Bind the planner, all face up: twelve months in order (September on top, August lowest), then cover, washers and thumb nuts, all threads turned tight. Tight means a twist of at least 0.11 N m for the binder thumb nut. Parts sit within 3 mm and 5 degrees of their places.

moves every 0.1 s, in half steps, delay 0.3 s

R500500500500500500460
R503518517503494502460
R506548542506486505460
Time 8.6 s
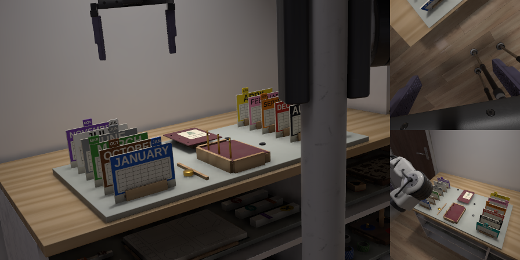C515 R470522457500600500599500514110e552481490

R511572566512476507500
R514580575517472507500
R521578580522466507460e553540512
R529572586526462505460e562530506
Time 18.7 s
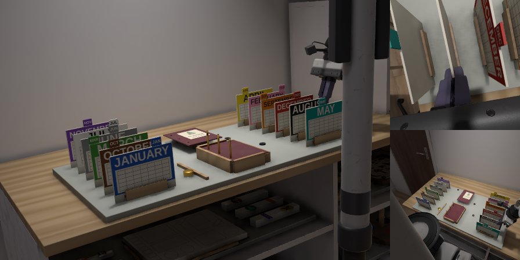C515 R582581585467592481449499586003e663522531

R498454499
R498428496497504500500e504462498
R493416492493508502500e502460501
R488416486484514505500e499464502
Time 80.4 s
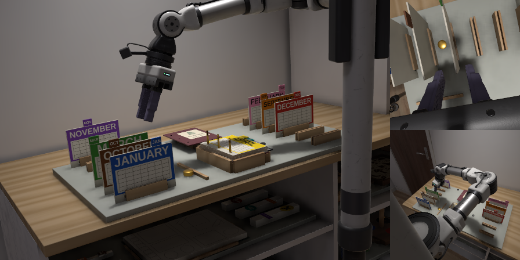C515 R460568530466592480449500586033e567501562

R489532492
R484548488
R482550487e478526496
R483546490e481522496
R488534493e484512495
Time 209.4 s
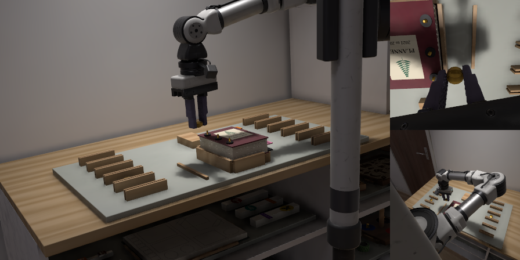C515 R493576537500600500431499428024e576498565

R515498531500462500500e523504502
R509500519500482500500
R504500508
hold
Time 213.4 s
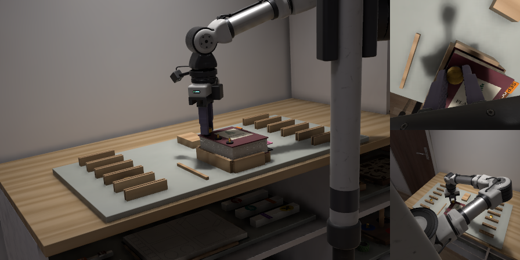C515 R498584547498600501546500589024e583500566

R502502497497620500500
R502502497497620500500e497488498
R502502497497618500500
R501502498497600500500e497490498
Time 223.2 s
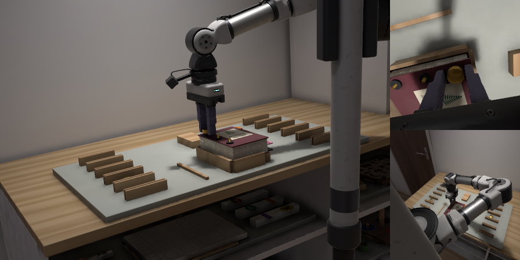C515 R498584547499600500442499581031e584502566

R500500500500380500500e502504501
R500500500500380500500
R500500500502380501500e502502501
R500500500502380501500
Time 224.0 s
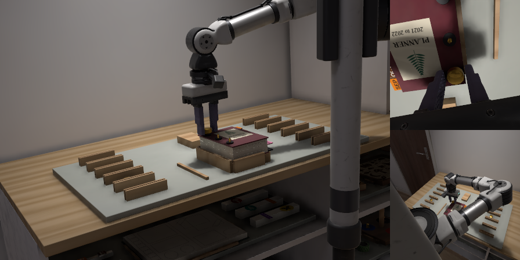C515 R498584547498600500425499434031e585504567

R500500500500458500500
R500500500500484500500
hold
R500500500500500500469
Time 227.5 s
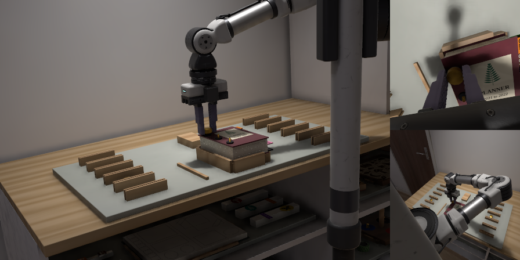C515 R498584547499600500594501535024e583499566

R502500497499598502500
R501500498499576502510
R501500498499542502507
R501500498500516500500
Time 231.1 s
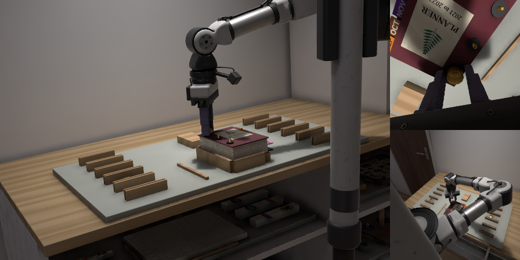C515 R498584547499600500478500402031e585505567

R500500500
hold
hold
hold
hold
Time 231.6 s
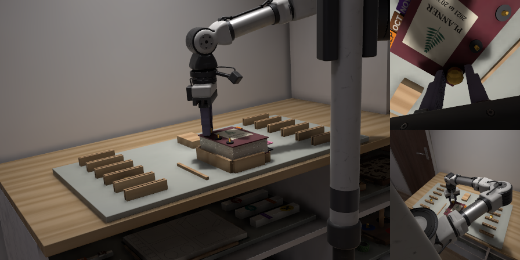C515 R499584547499600500481500402030e585505567

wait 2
R500500500500546500500e498492499
R500500500500594500500
R500500500500618500500e497496500
R500500500499618502500e500496500
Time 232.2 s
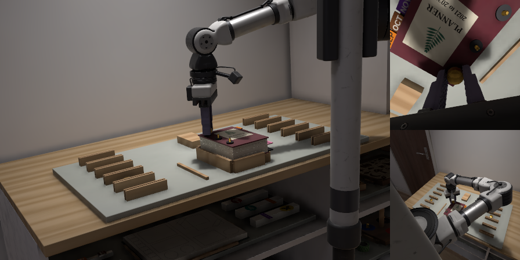C515 R499584547499600500479500402024e585505567

R500500500499620502500
R500500500499620502500e500496500
R500500500497620500500
R502500501497620500500e498492499
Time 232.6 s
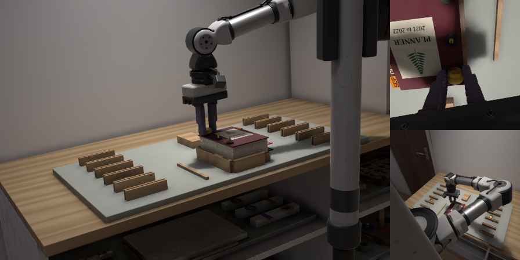C515 R498584547499600501415499447024e584504567

R502500501499620502500
R502500501500620500500e498490499
R502500501500620500500
R503500500500620500500e498492499
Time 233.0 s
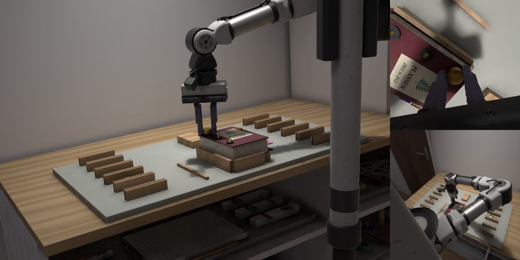C515 R498584547499600500404499528024e584504567

R503500500497618500500e500492500
R503500500497618500500
R503500500498620499500e498490499
R503500500498620499500
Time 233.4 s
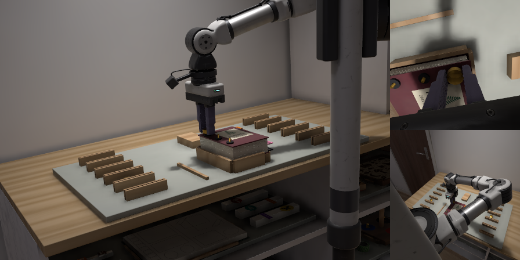C515 R498584547498600501456499590024e584503567

R504500498498620499500e498490499
R504500498497620500500
R504500498497620500500e498490499
R504500498497618500500
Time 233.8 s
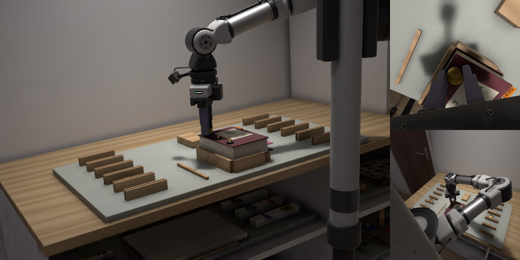C515 R498584547498600501537500593024e583501566

R502500497497618500500e497488498
R502500497497620500500
R502500497497620500500e497488498
R502498497499616502500
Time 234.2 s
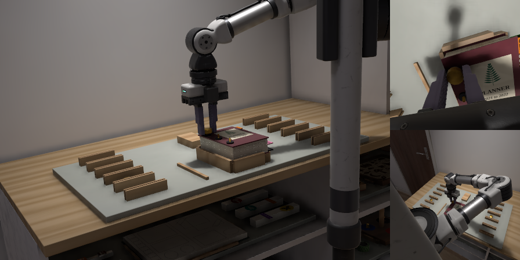C515 R498584547498600501594501535024e583499566

R502498497500598500500
R501498498500576500510e498492499
R501500498499542502507
R501498498499516502500
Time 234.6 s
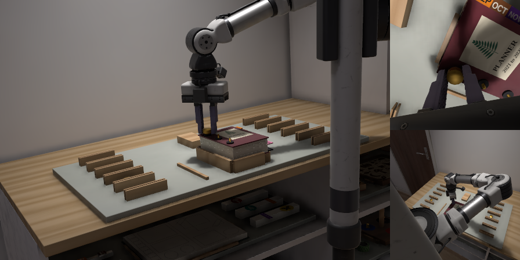C515 R498584547499600501590501456024e583497566

hold
R498500499500492500500
R498502499501454498500
R500500500501410498500e499506502
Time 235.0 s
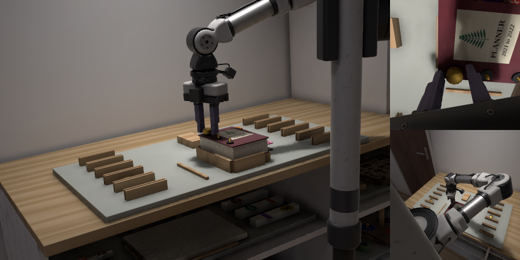C515 R499584547498600500575501434034e583497565

R500500500500386500500
R500500500500380500500e503506502
R500500500500380500500
R500500500503380500500e502508501
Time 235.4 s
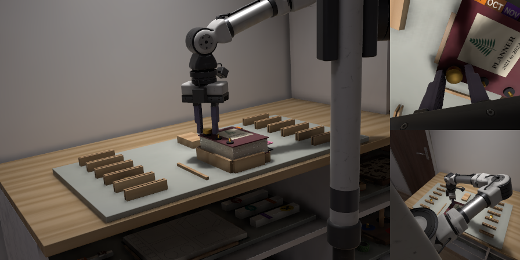C515 R499584547499600500595501469031e583497566

R500500500503382500500e502508501
R500500500501380498500
R500500500501380498500e502506501
R500500500500380500500
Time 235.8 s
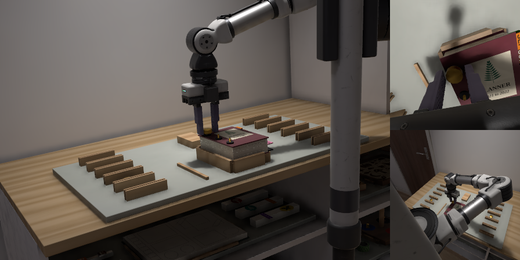C515 R499584547498600501587501550031e583500566

R500500500500382500500e502504501
R500500500501382498500
R500500500503380500500e497502500
R498500499500380500500
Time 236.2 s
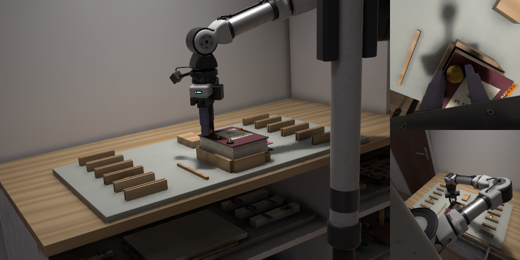C515 R499584547498600500521500598031e584501566

R500500500500380500500e502504501
R500500500501380498500
R502500501503380500500e500500500
R500500500502382501500
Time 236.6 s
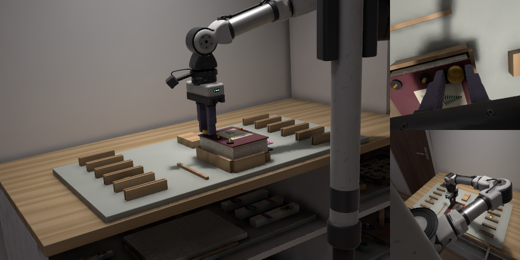C515 R498584547499600500442499582031e584502567

R500500500500382500500e502502501
R500500500501380498500
R500500500501380498500e500500500
R500500500500380500500
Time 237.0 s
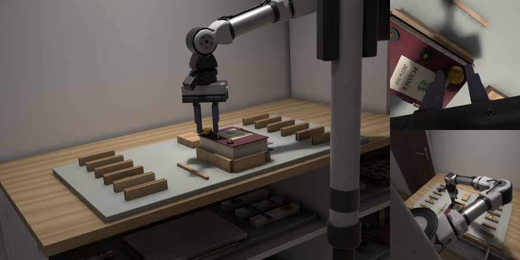C515 R498584547498600500401498512031e584503567

R500500500500380500500e502502501
R500500500502384501500
R500500500502402501500
R500500500500426500500e500502500
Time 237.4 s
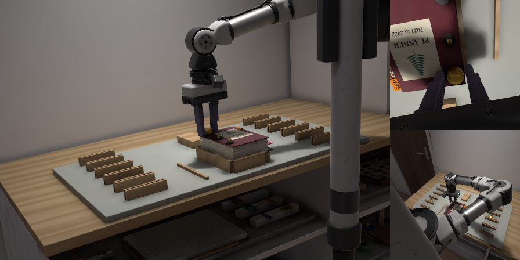C515 R498584547499600500425499434031e584504567

R500500500500458500500
hold
R500500500500498500500
R499500502500500500469
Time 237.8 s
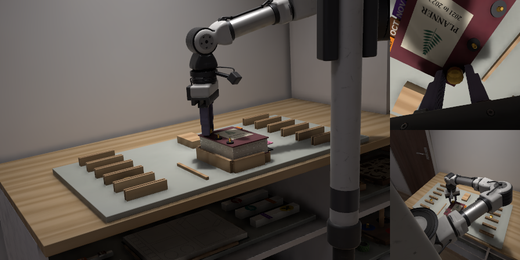C515 R499584547499600500478500403031e585505567

hold
hold
hold
hold
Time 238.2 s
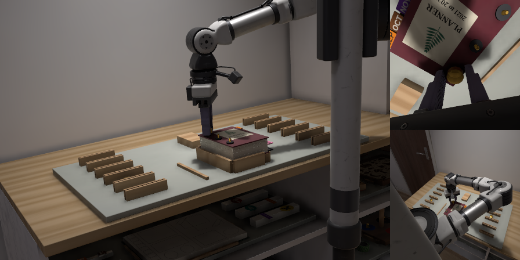C515 R498584547499600500481500402031e585505567

hold
hold
hold
R501500498500546500500
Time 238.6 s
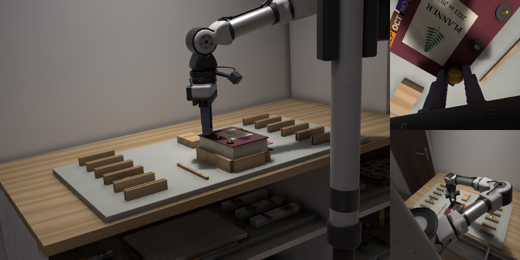C515 R498584547498600500481500402024e585505567

R501500498500592500500e498494499
R501500498500618500500
R501500498498620499500e497494500
R500500500497620500500
R500500500499618502500e500492500
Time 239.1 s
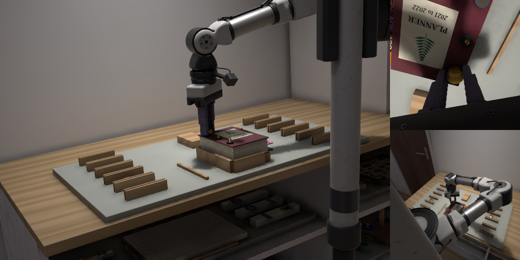C515 R498584547499600501444500417024e585505567

R500500500499620502500
R500500500499620502500e498492499
R501500498499620502500
R503500500499618502500e498492499
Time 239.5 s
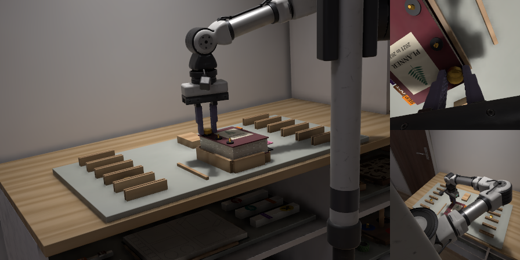C515 R498584547499600501401499486024e584504567

R503500500497620500500
R503500500497620500500e498492499
R503500500498620499500
R503500500498620499500e498490499
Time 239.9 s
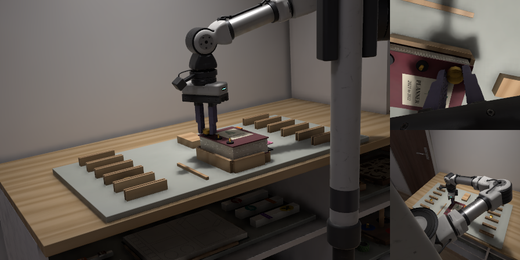C515 R498584547498600500423498564024e584503567

R503500500498620499500
R503500500498618499500e498490499
R503500500498618499500
R503500500497620500500e498490499
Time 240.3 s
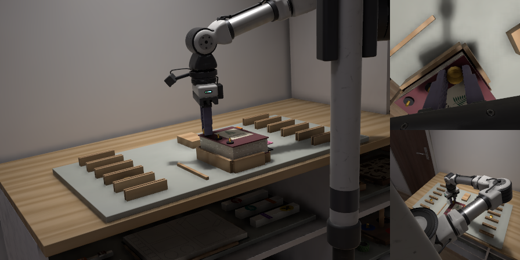C515 R498584547498600500496500600024e584502566

R503498500497620500500
R501498498499620502500e498490499
R501500498499620502500
R501500498497620500500e497488498
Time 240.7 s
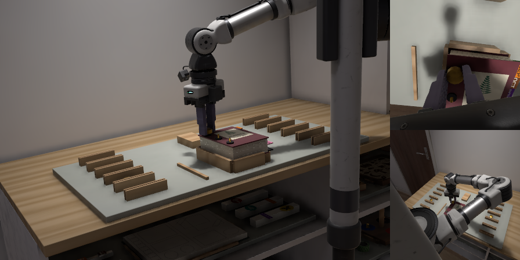C515 R498584547499600500571501570024e583500566

R503498500497618500500
R502498501500608500500
R502498501500570500500e498492499
hold
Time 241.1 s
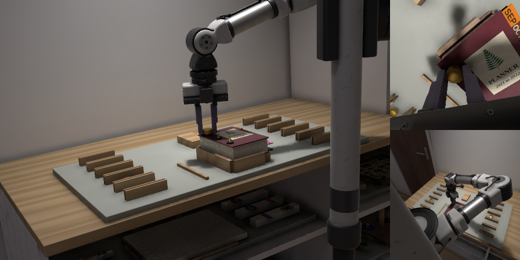C515 R498584547498600500600502495025e583499566

R502500501500506500500
hold
hold
hold
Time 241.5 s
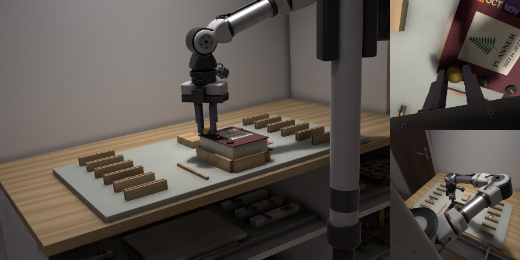C515 R498584547498600500590502456024e583497566

hold
R502500501501500498510
R502500501501500498507
hold
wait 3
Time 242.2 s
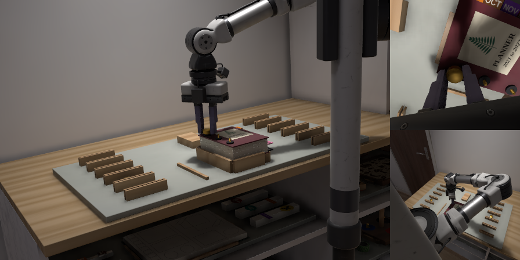C515 R498584547499600500590501456024e582497566

hold
hold
R500476500500498500507
R498454499500494500500
R492440494500472500500
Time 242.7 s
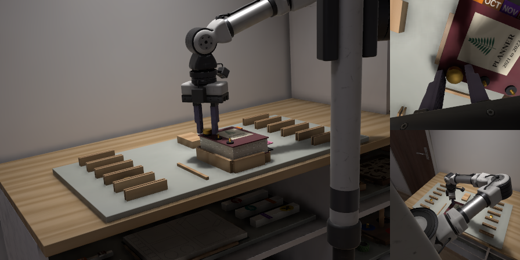C515 R498584547499600500590501456031e582497566

R484442488500444500500e494478495
R471452481500418500500e481486496
R462464477500402500500e467498498
R456480472500394500500e458512499
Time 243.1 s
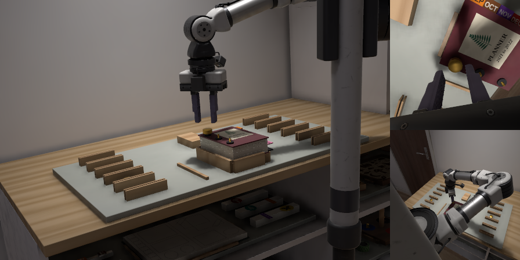C515 R498575546499600500595501467038e583494565

R453490470500392500500e451516499
R452500467501392498500e447522498
R451506469503392500500e444522496
R451512469503392500500e445526494
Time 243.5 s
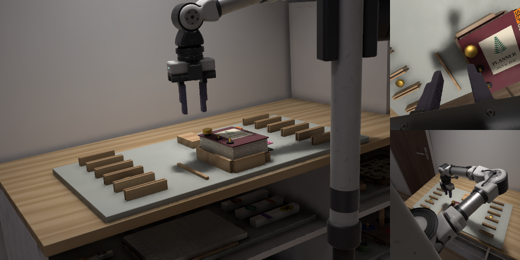C515 R490569541498600500594502534038e578493564

R453516470500394500500e446526492
R453518470500394500500e447526491
R454520471501392498500e447524488
R454522471501392498500e446524485
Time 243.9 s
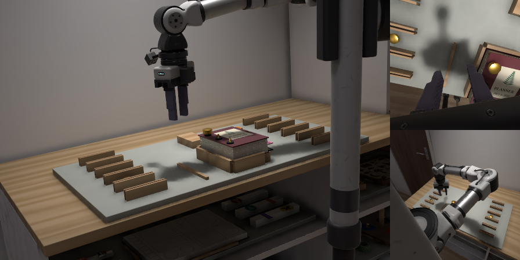C515 R480570535499600500545500589038e567498563

R455524470500392500500e449526485
R455526470500392500500e450526483
R457526471500392500500e451524482
R456528472500392500500e453524480
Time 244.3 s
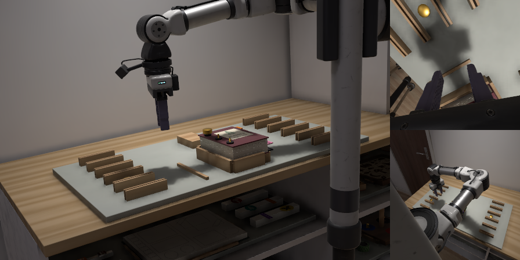C515 R471574529500600500472500596038e556503561

R457528474500392500500e454524478
R457528474500392500500e455524477
R457528474500394500500e458522476
R460530473500402500500e459520475
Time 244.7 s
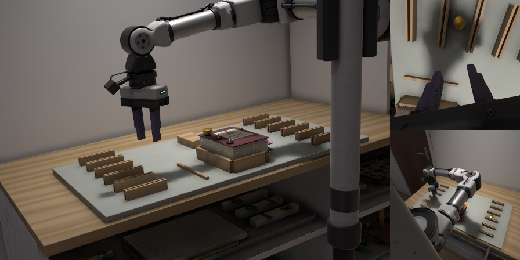C515 R462580523500600500414500550038e546508557

R462530474500416500500e461520476
R467530478500440500500e468520476
R473528483500466500500
R483516490500486503500
